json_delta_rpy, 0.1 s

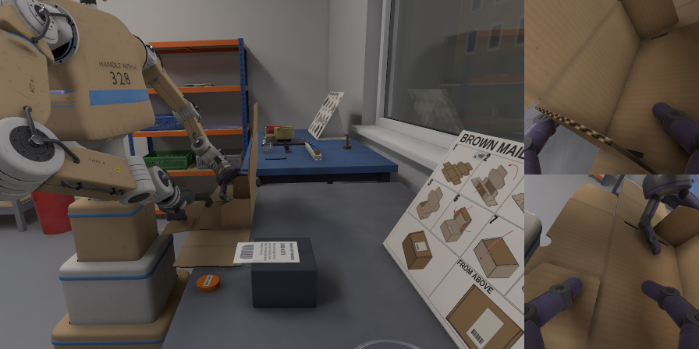R 255 -55 37, 19 80 -57, 90 9 44, 60, tips 0 -38 146, 0 38 146. L 386 84 39, 54 -77 -33, -80 -35 -49, 84, tips 0 50 145, 0 -51 147. Base. Camera 465 -898 364, -2 97 -26, 100 1 -3

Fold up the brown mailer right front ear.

{"right": {"position": {"x": -0.3, "y": -12.5, "z": 11.3}, "rotation": {"roll": 1.5, "pitch": 1.7, "yaw": -3.0}, "grip": 0.51}, "left": {"position": {"x": -0.3, "y": 0.2, "z": -0.9}, "grip": 0.69}}
